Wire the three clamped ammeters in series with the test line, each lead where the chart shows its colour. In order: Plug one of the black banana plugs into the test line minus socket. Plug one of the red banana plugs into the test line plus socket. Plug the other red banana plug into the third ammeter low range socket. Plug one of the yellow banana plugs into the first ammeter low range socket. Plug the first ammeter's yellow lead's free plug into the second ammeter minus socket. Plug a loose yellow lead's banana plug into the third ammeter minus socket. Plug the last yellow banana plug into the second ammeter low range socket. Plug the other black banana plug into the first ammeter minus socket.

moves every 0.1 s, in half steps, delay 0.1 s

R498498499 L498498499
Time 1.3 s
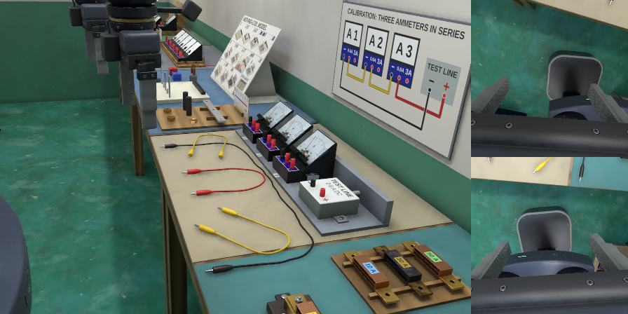C524 R465558416500600500544500410110e441495341 L429556488500600500544500410110e353493469

B505502496
B516508484
B530514471
B541518462
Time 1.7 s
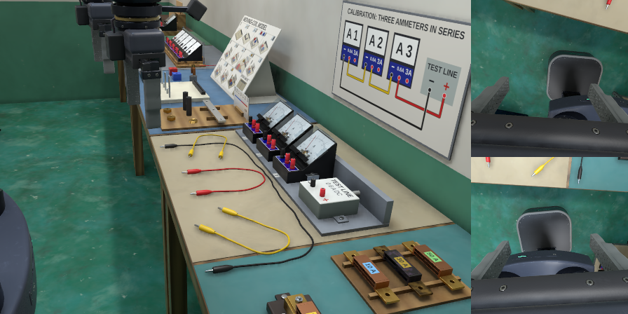C524 R468557416500600500541500409110e442495343 L435556489500600500541500409110e357493472

B544519459
L501500498 B540518462
B531514471
R493498495 B516507484
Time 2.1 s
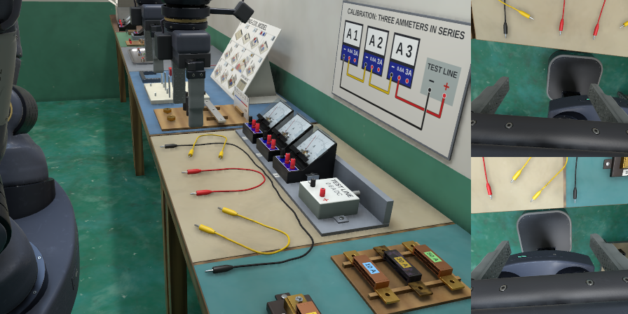C524 R485558421500600500530500405110e449495350 L460557498500600500530500405110e379493488

hold
hold
hold
hold
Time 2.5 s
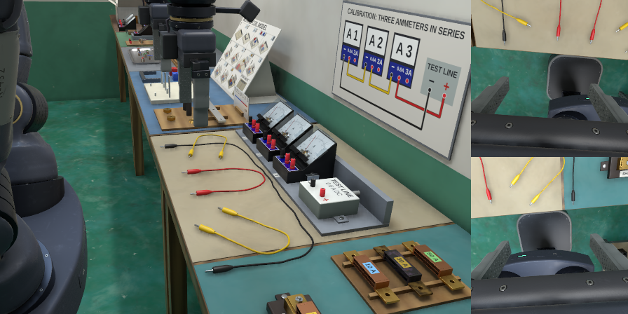C524 R485557420500600500528500404110e449495351 L462556497500600500528500404110e384493491

hold
hold
hold
R497498492 L501504487499500502460
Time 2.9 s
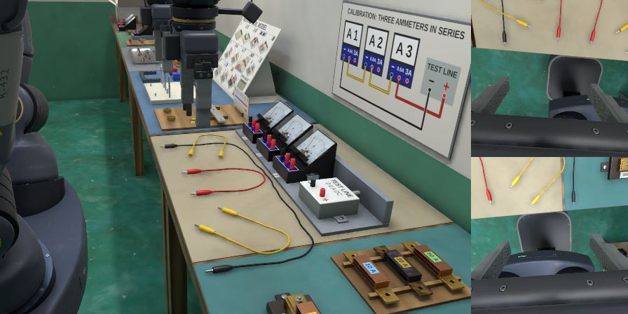C524 R486558420500600500528500404110e450495351 L463556497500600500528500404110e385493491

R495498482 L507512475498500504460
R493498466 L516520453499500508460
R490496454 L523530433496500514500
R488494442 L527538418495500515460
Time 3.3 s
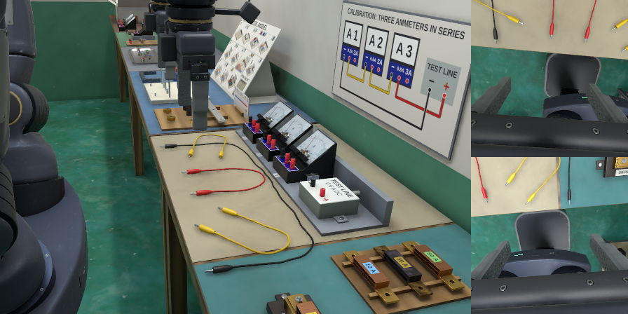C524 R485558415500600500528500404110e447494348 L466560490495600499529500404097e389493492

R485494434 L529542408495500517460
R486496433 L530542406494500519460
R484494432 L532544403494500519469
R485494434 L533544405495500517500
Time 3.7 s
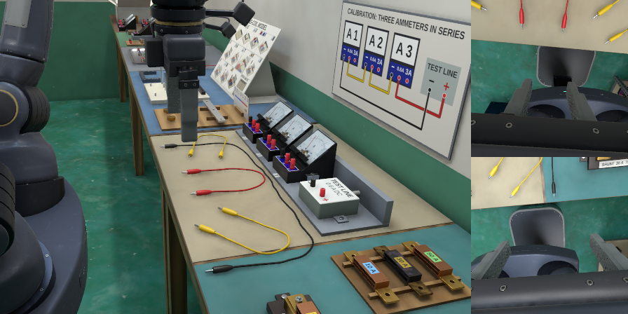C524 R483557401500600500528500404110e435493341 L473569470481598495529501404040e407494492

R483494434 L534546403494500519500
R486494433 L532544407492500518500
R485494434 L530544406492500518500
R485494434 L531544404494500519500
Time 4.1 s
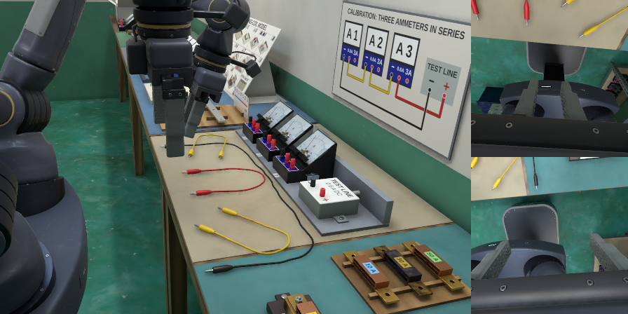C524 R480556387500600500528500404110e421493337 L480579449467594490528500404030e429499486

R485494434 L532544407495500517500
R485494434 L532546407495500517500
R484494436 L531544409493500516500
R484496441 L533544405492500518500
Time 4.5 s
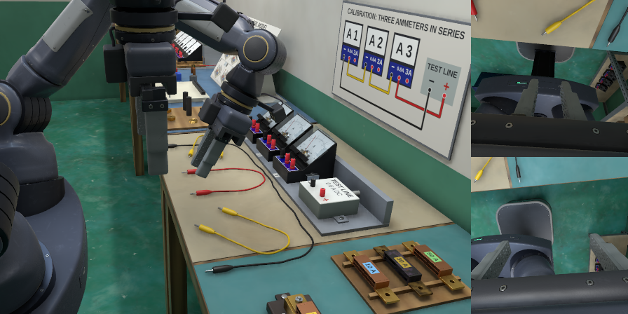C524 R477555372500600501528501404110e409495335 L488590429453587487528501404030e449510474

R487496451 L532544407494500519500
R491496466 L529548414495500517500
R494496480 L526550426495500517500
R495498491 L519548447494500513500
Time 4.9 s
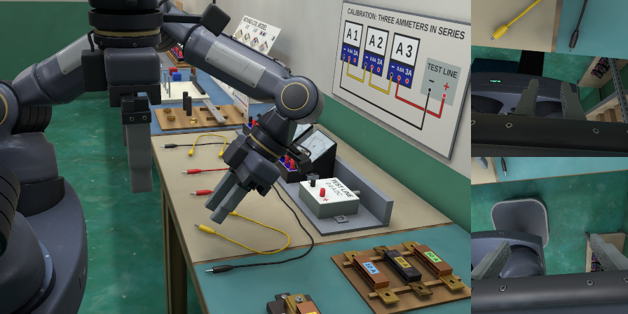C524 R475554362500600500528500404110e402497335 L495600409441579483528501404030e464528460

R498498499 L510544467496498509500
L503534484498498505500
L500522496
L499508502498500499500
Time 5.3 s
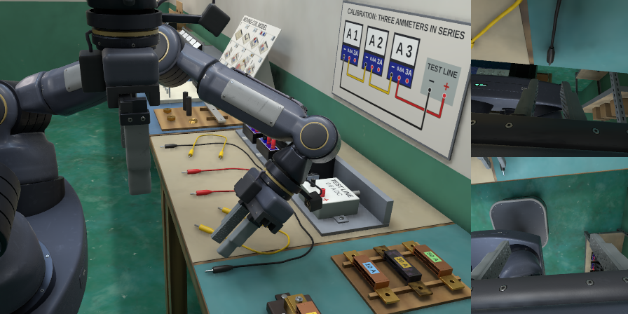C524 R475554362500600500528500404110e401497335 L497609402436574481528501404030e470542452

hold
hold
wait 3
R495498502 L497498503
hold
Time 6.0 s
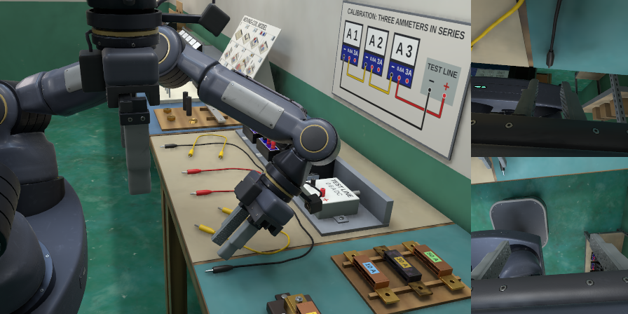C524 R475554362500600500528500404110e401497335 L497609402436574481528500404030e470542452

L497498501
hold
R497498501
L497500501500500500491
L497508501
L499518502
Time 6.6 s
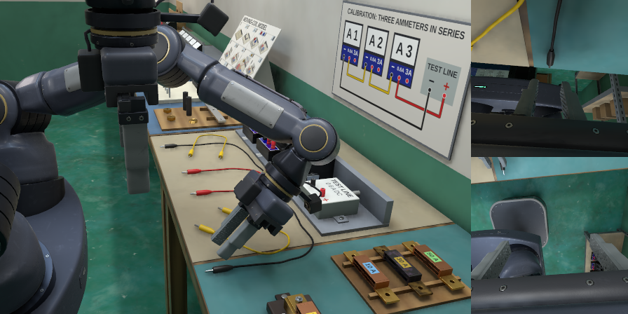C524 R475554362500600500528500404110e401497335 L497609402436574481528500404030e470542452

L499526502
L499530502
L499530502
L497526501
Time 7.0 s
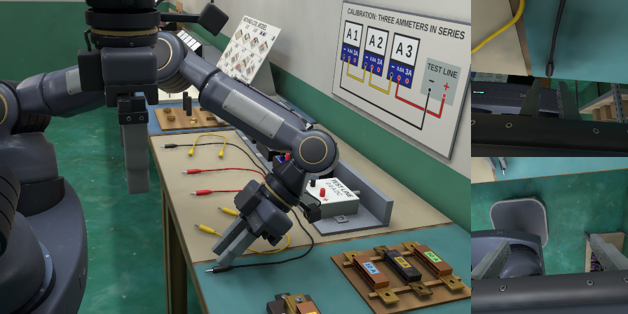C524 R475554362500600500528500404110e401497335 L497615402436574481528500404021e471545452

L497518501
L499510502
L499504502
hold
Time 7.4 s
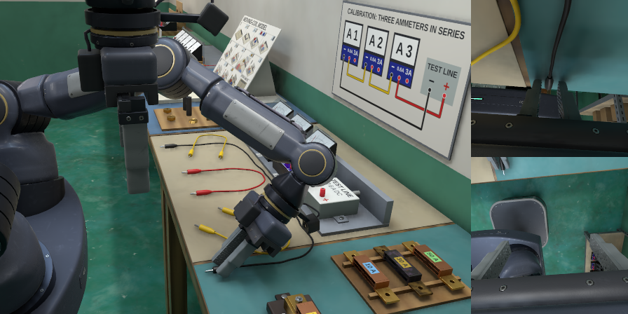C524 R475554362500600500528500404110e401497335 L497619402436574481528500404021e472547451

L497500501500500500479
hold
hold
hold
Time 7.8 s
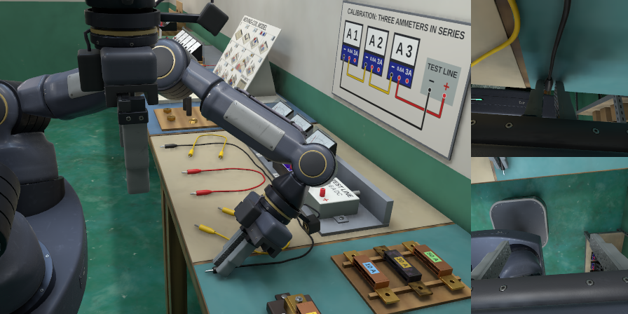C524 R475554362500600500528500404110e401497335 L497620402436574481528500404010e472548451

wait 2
L498490504
L503476503501500498500
L507456503503500493500
L511438505506498487500
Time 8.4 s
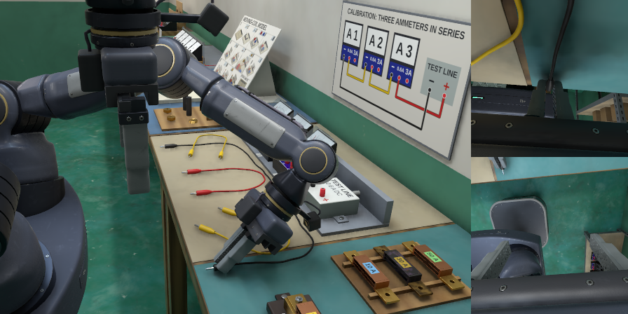C524 R475554362500600500528500404110e401497335 L498617403436575481528500404010e472547451

L516420507507498479500
L520412509510498472500
L530416511514496467500
L542422514515496465500
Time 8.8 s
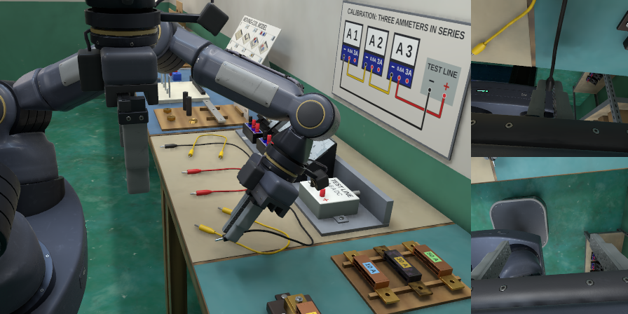C524 R475554362500600500528500404110e401497335 L502602404448584485530501405010e466533452

L561440520515496465500
L576454525514496463500
L590466529514496463500
L596472531516496463500
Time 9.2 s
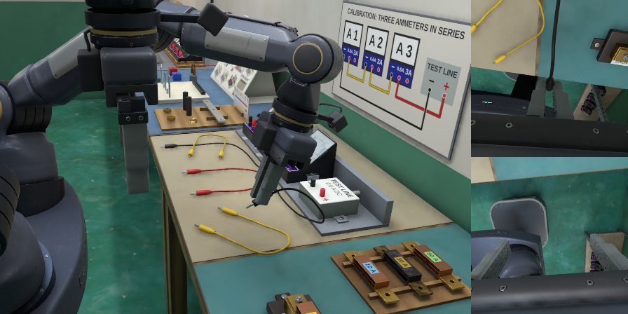C524 R475554362500600500528500404110e401497335 L515588408473596494534504406010e462526448

L599476533516496463500
L594478535514496463500
L578484547515496461500
L560490563515496461500
